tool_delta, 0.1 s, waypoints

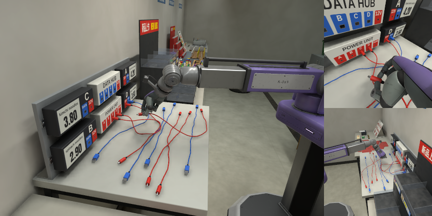R -74 406 864, -36 88 -32, -29 23 93, 0, tips 18 36 104, 19 58 104, 7 33 70, -8 29 64, -17 30 57. Base. Camera 1354, 1 39 92, 100 -2 0

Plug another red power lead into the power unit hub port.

R525600503491508530501t500505497i501493496m500500501r500500499l501500501 B499499500
